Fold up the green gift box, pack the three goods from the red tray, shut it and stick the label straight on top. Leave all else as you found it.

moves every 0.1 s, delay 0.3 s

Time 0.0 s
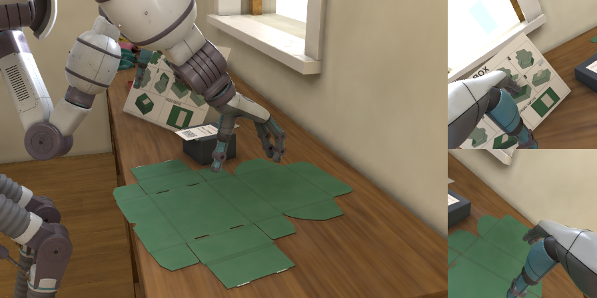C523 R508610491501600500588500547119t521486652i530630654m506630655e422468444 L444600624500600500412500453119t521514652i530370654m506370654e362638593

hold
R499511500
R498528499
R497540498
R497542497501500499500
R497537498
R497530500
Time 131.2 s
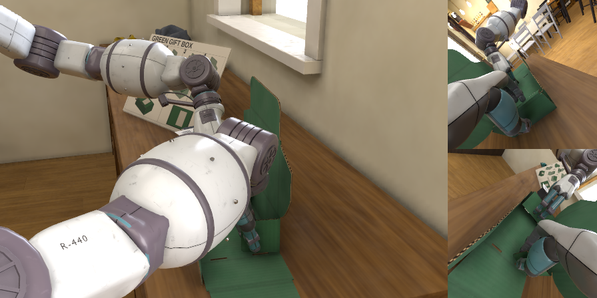C523 R509631445530595498478509597000t522546653i528565655m507560651e444572326 L491625495517598488483514598049t521475653i530410655m506399654e377564563

Lt500505501i500496501m500507500
Lt500503501i500498500m500502500
L502501497t500499501i499500500m500502500
L504499492t500496500i500501500m500503500e506498499
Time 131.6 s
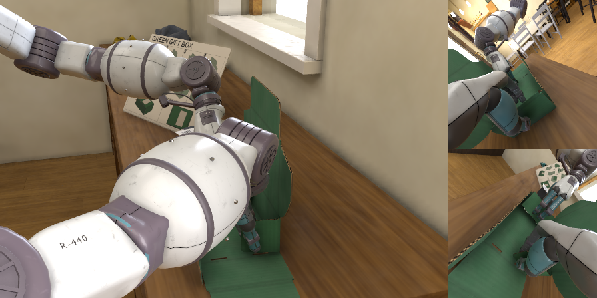C523 R509631445530595498478509597000t522546653i528565655m507560651e444572326 L491625494516598489483514598043t522471652i530412655m506402654e378565563

L504499491t500495500m500505500
L503500496501500500500t500499500m500505500
L501502499m500505500
L500502500501500500500t499497499m500505500
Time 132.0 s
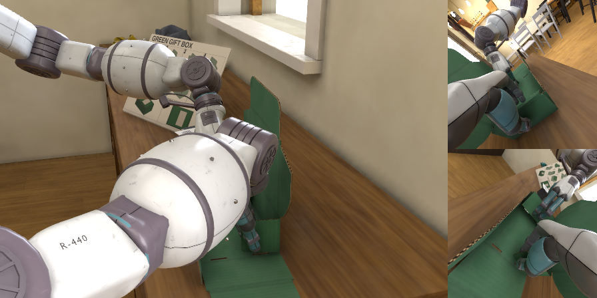C523 R509631445530595498478509597000t522546653i528565655m507560651e444572326 L491625493516598489483514598046t522475654i530410655m506407654e379565563

L500503501502500500500m500505500
L501503502502500501500m500501500
L501503503t500486498i500508499m500503499
L500503503502499500500t501476494i499516496m500506497
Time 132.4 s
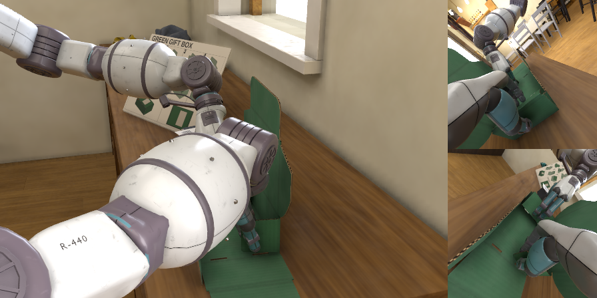C523 R509631445530595498478509597000t522546653i528565655m507560651e444572326 L491625493516598490483513598044t522476654i530410655m506413654e379564563

L500502503502499500500t502469491i499520494m500510496
L500501502502500500500i500515496m500506498
Lt501476493i500513497m500505500
L501499500501500501500m500504500
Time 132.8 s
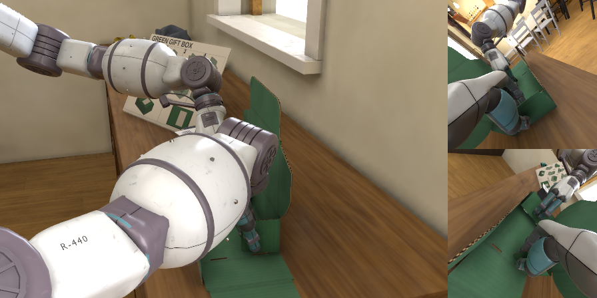C523 R509631445530595498478509597000t522546653i528565655m507560651e444572326 L491626494516599494482509598027t523466652i530420653m506418653e379563563

L501499501502500501500t501477493i499515496m500506499
L501499501t501476493i500517495m500507498
L501499501501500500500m500508498
Lt502477492i500518494m500509497
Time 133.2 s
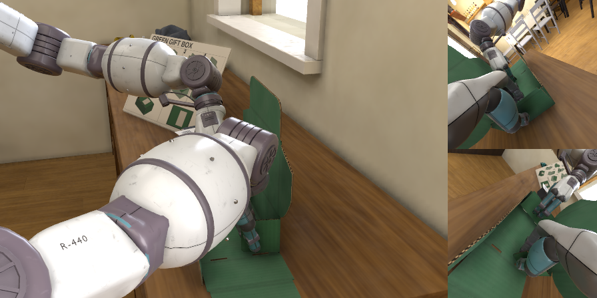C523 R509631445530595498479509597000t522546653i528565655m507560651e444572326 L491626496515599496481507598018t523461651i530421653m506422652e379563564

hold
hold
L500500500497501499500
L500499501494501499500
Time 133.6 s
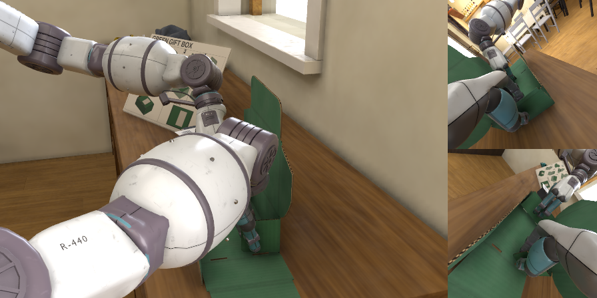C523 R509631445530595498478509597000t522546653i528565655m507560651e444572326 L491626496515599497481506598016t523459652i530422654m506423653e380562564

L500499501492501499500
L500499501492501499500
L500501502492501498500
L501500502493501498500
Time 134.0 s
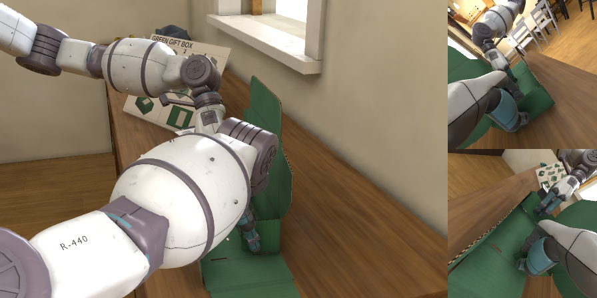C523 R509631445530595498478509597000t522546653i528565655m507560650e444572326 L491625496516598492482511598015t523459652i530423654m506424653e379563564

L501500501495501499500
L501500500499500500500t501479493m501509496
L501501498504499501500
Rt496530487 L501501497509499502500
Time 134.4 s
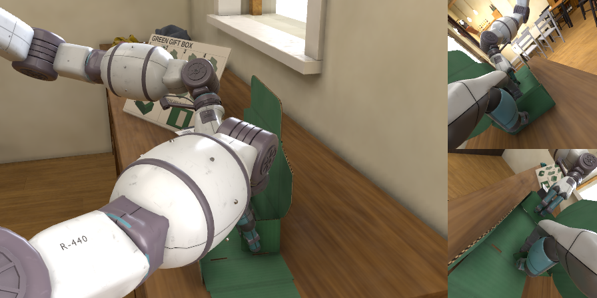C523 R509631445530595498479509597000t522546653i528565655m507560650e444572326 L491625496518597481484522596015t523459651i530423654m506424653e376566563

L501501496511499502500
L501501497511499502500e510488503
L501501498507499501500t501477492i499513495
Lt501474491i499515495m500509496
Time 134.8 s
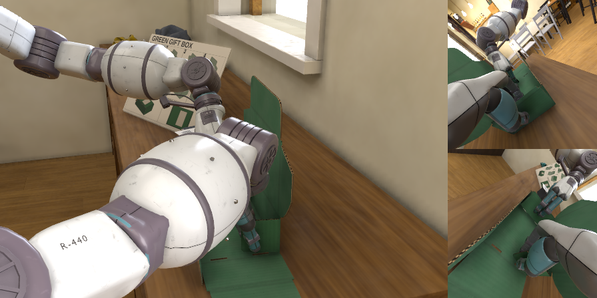C523 R509631445530595498479509597000t522546653i528565655m507560651e444572326 L491626496516598489483514598014t523460652i530424653m506425652e377565563

hold
hold
L501499500497500500500
L501499501494501499500
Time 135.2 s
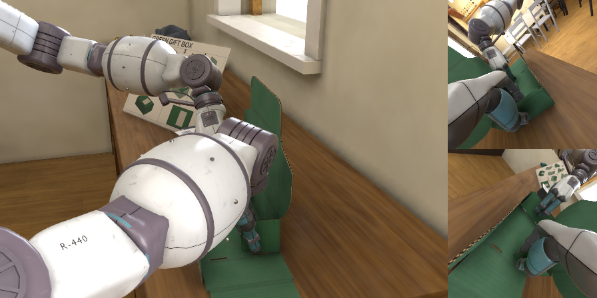C523 R509631445530595498478509597000t522546653i528565655m507560651e444572326 L491626496515599497482506598013t522460652i529426653m506427652e380562564

L500499501492501499500
L500499502491501498500
L500500501492501498500
L500501501493501499500
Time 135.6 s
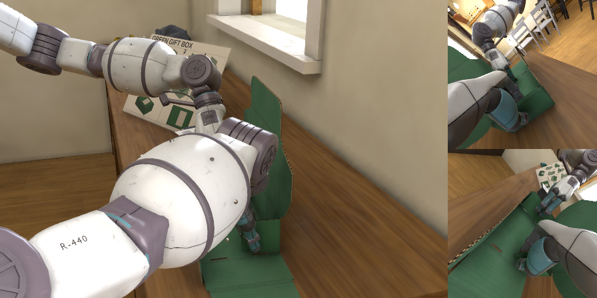C523 R509631445530595498478509597000t522546653i528565655m507560651e444572326 L491626496516598492483511598013t522460652i529426653m506427652e379563564

L501500500495501499500
L501501500499500500500
L501500498504499501500
L501500497508499501500t501476492m501510495
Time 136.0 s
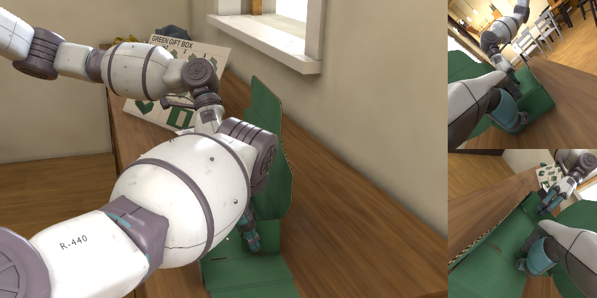C523 R509631445530595498479509597000t522546653i528565655m507560651e444572326 L491625496518597481484521596012t522459652i529425653m506426652e376566563

L502501496511499502500
L502502496511498502500
L502500497507499501500
L501500499t502474491i500512496
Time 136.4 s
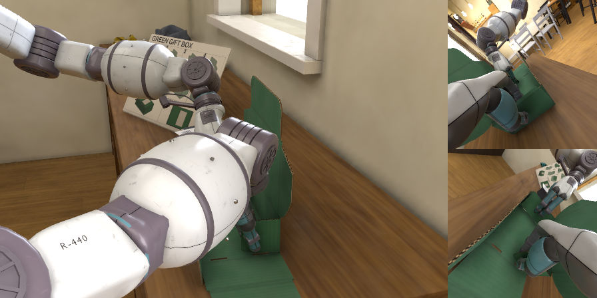C523 R509631445530595498479509597000t522546653i528565655m507560651e444572326 L491626496517598487483516597012t522459652i529426653m506427652e377565564

Le502496502
hold
hold
L500500500497500500500
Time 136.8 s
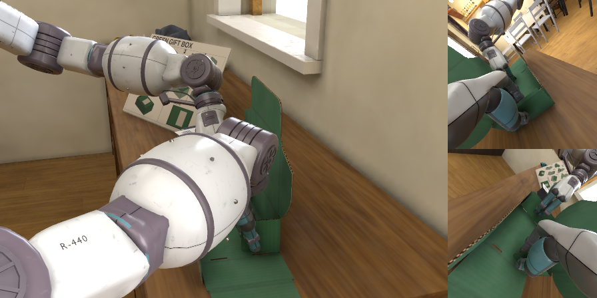C523 R509631445530595498478509597000t522546653i528565655m507560651e444572326 L491626496515599497482506598011t522460653i529427653m507428651e380562564

L500499500494501499500
L500499501492501498500
L500500501492501498500
L501500501492501499500
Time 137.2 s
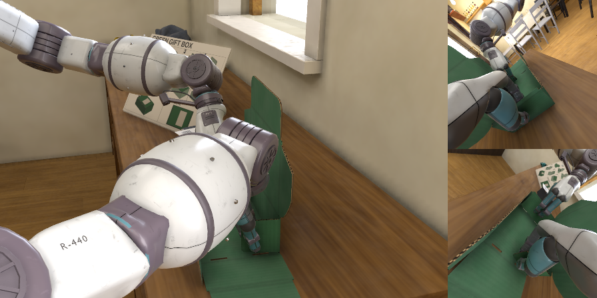C523 R509631445530595498479509597000t522546653i528565655m507560651e444572326 L491626496515599494482508598011t522459653i529427653m507428651e380562564

L501500501492501499500
hold
Lt501476491m500510494
L501501498504500500500
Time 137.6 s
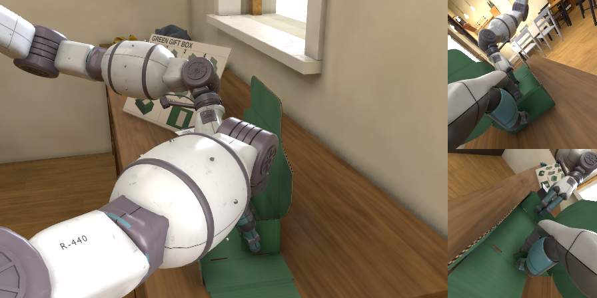C523 R509631445530595498479509597000t522546653i528565655m507560650e444572326 L491625496517597483484519597011t522459653i529426654m507428652e377564564

L501501496509499501500
L501501496511498502500
L502501496510498502500
L502501497507499501500
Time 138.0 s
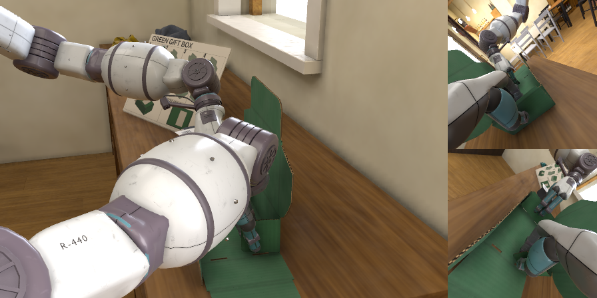C523 R509631445530595498479509597000t522546653i528565655m507560651e444572326 L491626496517597485484518597011t522458652i529426654m506428651e377565564

hold
hold
L501500500497500500500
L500499500494501499500
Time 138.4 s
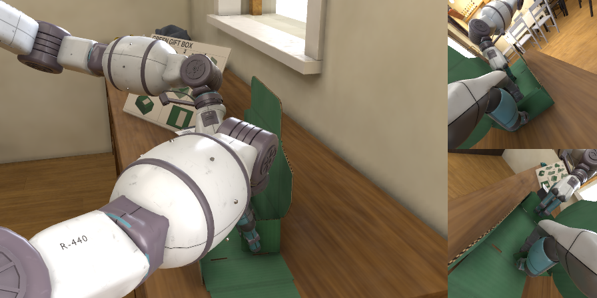C523 R509631445530595498479509597000t522546653i528565655m507560651e444572326 L491626496515599497482505598010t522459653i529428653m506429651e380562564

L500499501492501498500
L500499501491501498500
L501500501492501499500e495504499
L501501501493501499500
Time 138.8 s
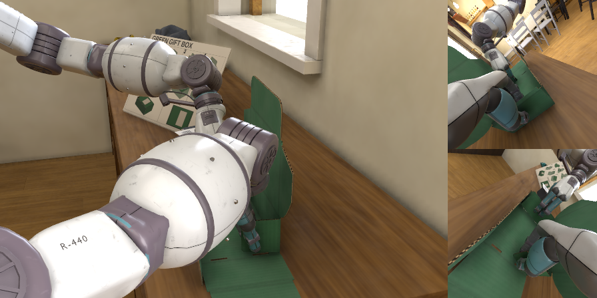C523 R509631445530595498479509597000t522546653i528565655m507560650e444572326 L491626496515599493482510598010t522459653i529428653m506429651e379563564

L501499501495501499500
L501500499498500499500
L501500498504499500500
L501501496509499502500
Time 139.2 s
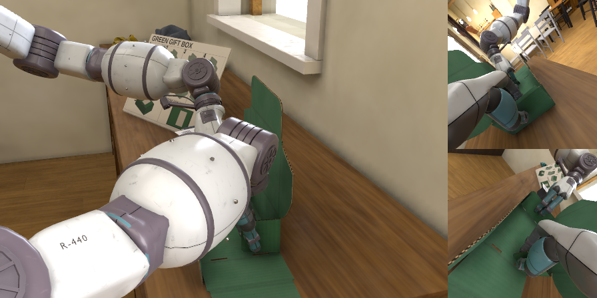C523 R509631445530595498479509597000t522546653i528565655m507560650e444572326 L491625496517597481484521596010t522458652i529427654m506428651e377565564

L502501496511499502500
L502501496510498502500
L502501497506498501500
L501500498503500500500
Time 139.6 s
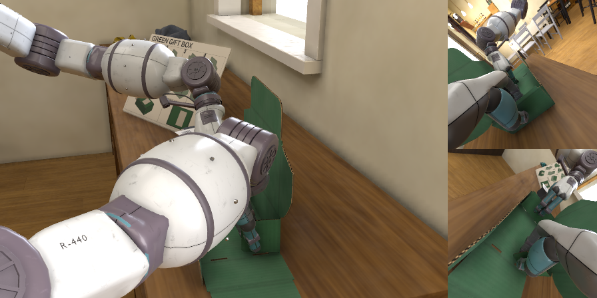C523 R509631445530595498479509597000t522546653i528565655m507560651e444572326 L491626496516598489483513598009t522458652i529427653m506428651e378563564

hold
L501500499500500500500
hold
L501500499496500499500
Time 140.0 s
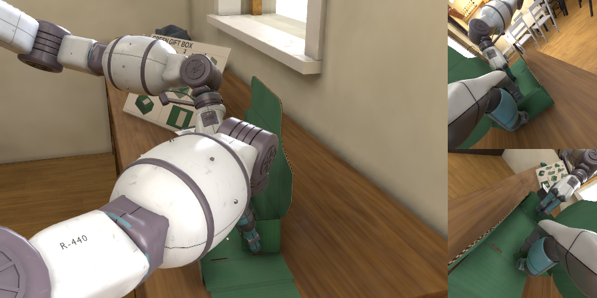C523 R509631445530595498479509597000t522546653i528565655m507560650e444572326 L491626496515599497482505598009t522458652i529428653m506429650e380561564

L501499500493500499500
L500499501491500499500i500510497m500509496
L501499501490500498500
L501499501491500498500
L501500501493500498500
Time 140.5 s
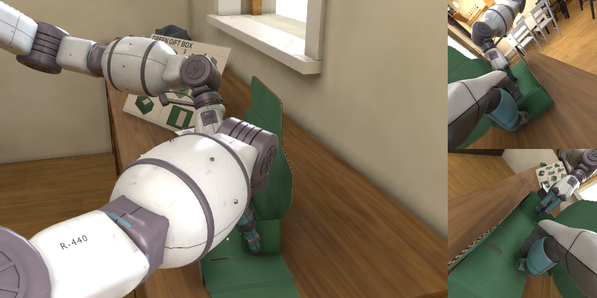C523 R509631445530595498479509597000t522546653i528565655m507560650e444572326 L491626496516598492482511598009t522458652i529428653m506429650e379562564

L501500500495499499500
L501501499499499500500t502478492i500511495m501511494e499499501
L502500498505500501500e506492503
L502500496510500502500
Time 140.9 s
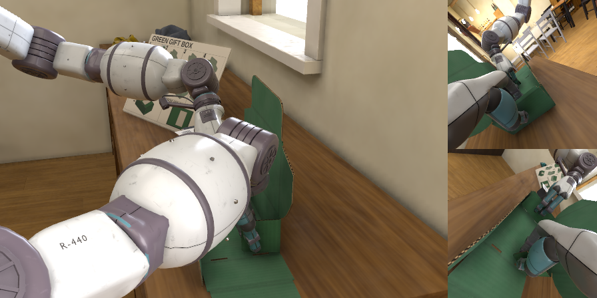C523 R509631445530595498479509597000t522546653i528565655m507560650e444572326 L491625496518596481483522596009t522458652i530428654m506428651e376565564

L502503495513500502500
L502503495513500502500
L501503496511500502500
Rt495530486m500496498 L501503496508500502500i499508497
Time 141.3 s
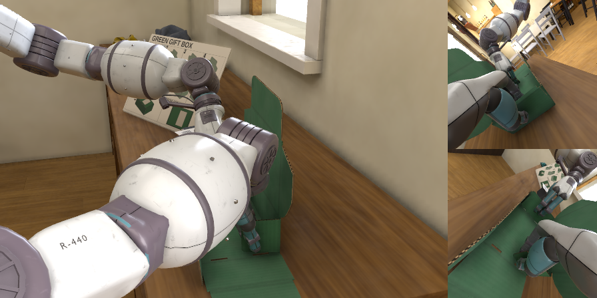C523 R509631445530595498479509597000t522546653i528565655m507560650e444572326 L491626496517597485482519597009t522458652i530428653m506428651e377563565

L501503497505500501500
hold
hold
L502502499499500501500t501482494i500506498m500506497
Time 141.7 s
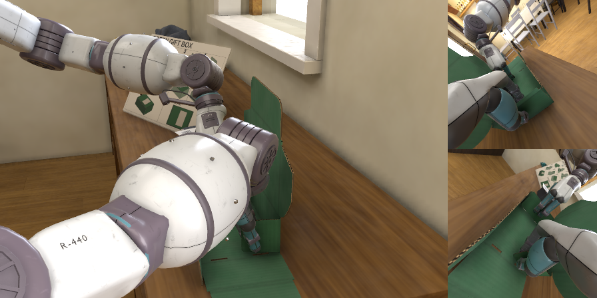C523 R509631445530595498479509597000t522546653i528565655m507560651e444572326 L491627496514599503482500598008t522458652i530429652m507431650e382560564

L504501500497499502500t500494498i500502499m500502499
L505501500497499502500t500501500i500499500m500499500
L505501500497499502500
L504503501498500501500t500499500i500499500m500499500
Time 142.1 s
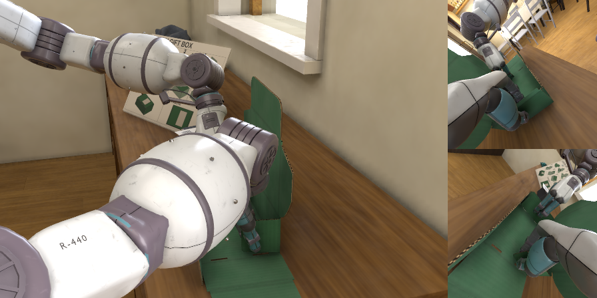C523 R509631445530595498479509597000t521546653i528565655m507560651e444572326 L491627496513599504482499598008t522459652i529430652m506431649e383559564

L502507501498500500500i500499500m500499500
L501510501498500500500t499500499i500497500m500497500
L500511501498500500500t499501499i500496500m500496500
L501509501t500501499i500496500
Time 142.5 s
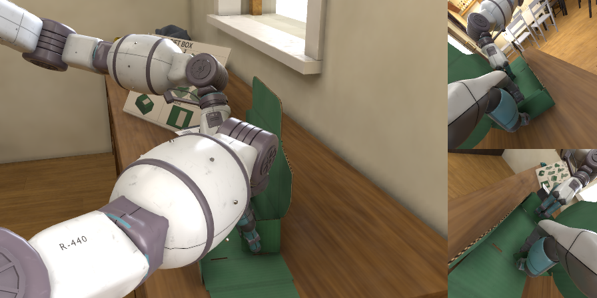C523 R509631445530595498479509597000t521546652i528565655m507560651e444572326 L492626496511599500481502598014t523463653i529428652m506429650e384560563

L501505501499500500500m500498500
hold
Li500501500
Lt499501501i500494502m500491505
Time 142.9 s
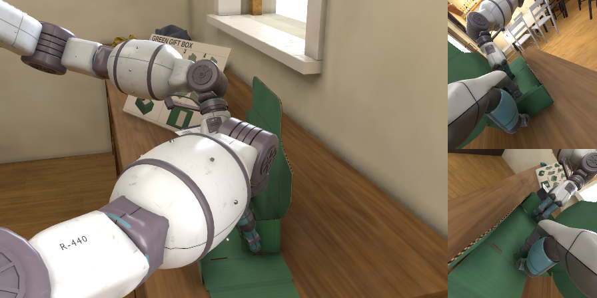C523 R509631445530595498479509597000t521546652i528565655m507560651e444572326 L493630496511599497481505598019t522464652i529423652m506425650e383562562

Lt500496500i500497501m500493504
Lt500491499i500501500m500497502
Lt501490498i500505499m500502500
L500501500t501485496i500509498m500505499
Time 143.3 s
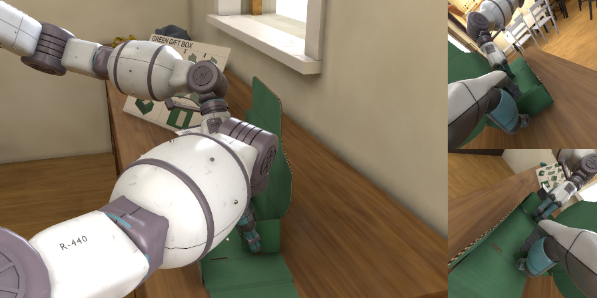C523 R509631445530595498479509597000t521546652i528565655m507560651e444572326 L493630496511599496481506598023t522465652i530421653m506422651e383562562

Lt502477492i500515496m500507498
Lt502476491i500515495
Lt502476491i500515495m500506498
Lt502477492
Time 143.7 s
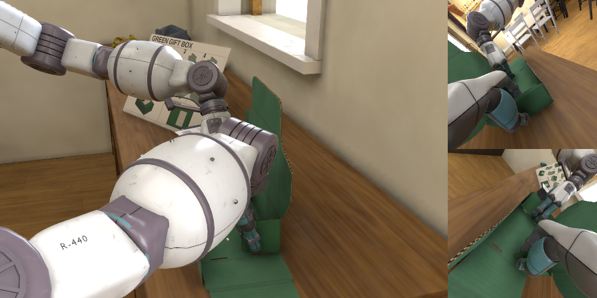C523 R509631445530595498479509597000t521546652i528565655m507560651e444572326 L492630496511599497481505598020t522460652i530421654m506420653e383562562

Lm500505499
hold
hold
hold
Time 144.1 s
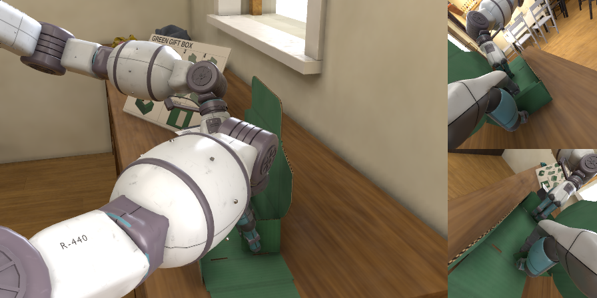C523 R509631445530595498479509597000t521546652i528565655m507560651e444572326 L492631497511599497481505598010t522456651i530425653m506425652e382562562

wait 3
L501500499
L501500501
L501500501t502477491i499515495m500506497
L501499500t502478492
L501499500497500499500i499515495m500507498
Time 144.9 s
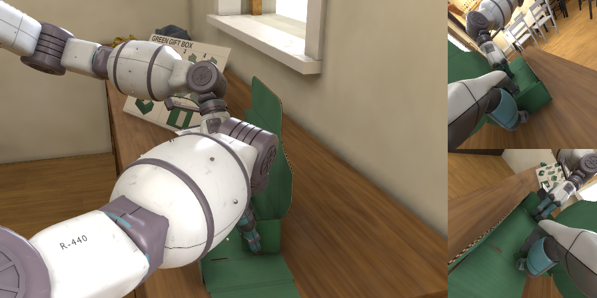C523 R509631445530595498479509597000t521546652i528565655m507560651e444572326 L492631497511599497481505598009t522455651i530426653m506425653e382562562

L501498500494500498500
L501498500493500498500e495503501
L501498500493500499500t502479492i500515494m500507497
L501499500495500499500
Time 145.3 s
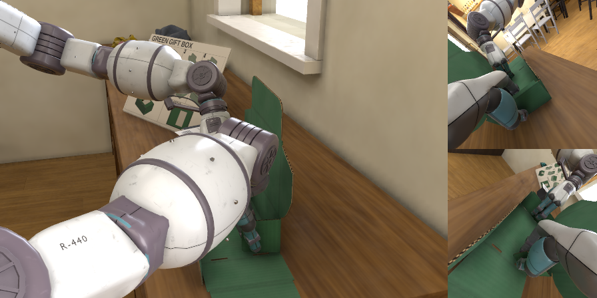C523 R509631445530595498479509597000t521546652i528565655m507560651e444572326 L492630498511599496481507598005t522452651i530427653m506427652e382563563

L501500499498500500500
L501500497503501501500
L502500496506501501500
L502500496505500501500
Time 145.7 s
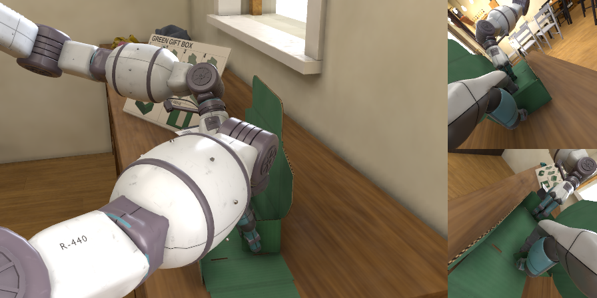C523 R509631445530595498479509597000t521546652i528565655m507560651e444572326 L492630498513598488481515597003t522451650i530428653m506427653e379564563

hold
hold
L501501499502500500500
L501502499506500501500
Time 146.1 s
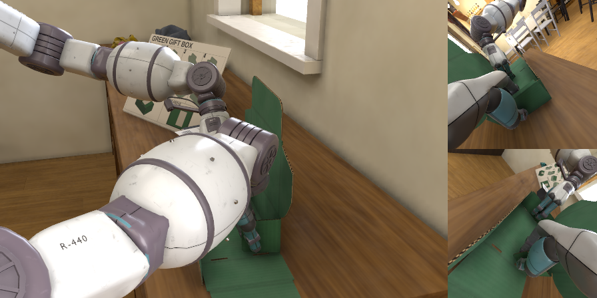C523 R509631445530595498479509597000t521546652i528565655m507560651e444572326 L492631498512599493481509598003t522452651i530428653m506427653e381563563

L501503498508500501500
L501503497508500502500
L501505498507500502500
L501506498506500501500
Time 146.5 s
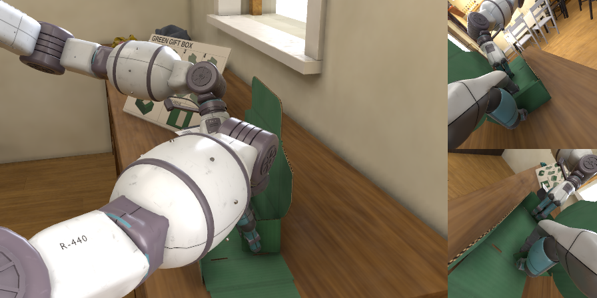C523 R509631445530595498479509597000t521546652i528565655m507560651e444572326 L492631498511599497481505598003t522451651i530428653m506427653e382562563

hold
hold
hold
Lt501484495i499510497m501504498
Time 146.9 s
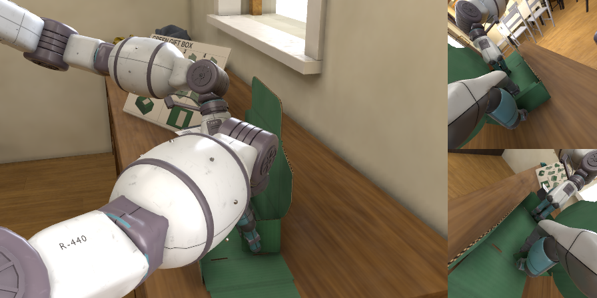C523 R509631445530595498479509597000t521546652i528565655m507560651e444572326 L492631498510599507481495598003t522452651i530428653m506428652e385560562

Lt501488496i499508498m501503499
Lt500490497i500506498m501502499
Lt500491497i500505498
Lt500493498i500504499m500501500
hold
L501505501t500494498i500503499
Lm500501500
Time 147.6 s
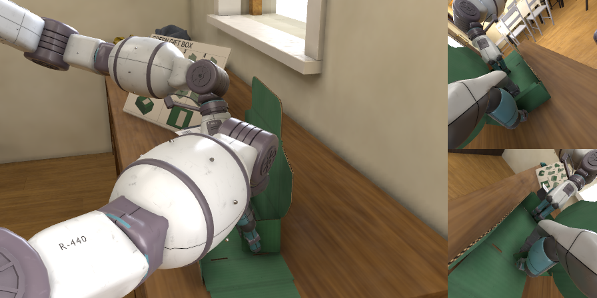C523 R509631445530595498479509597000t521546652i528565655m507560651e444572326 L492631498510599508481494598004t522453651i530429653m507428652e385560562

Li500504499
hold
Lm500502499
hold
Lt500494499
hold
R499504502t497523491i501487495m500496499
R499503502t499508498i501496499m500499500 L500502501t501493498
R499502502t500499500i500501500m500501500 L500500501
R499502501
Rt500500499
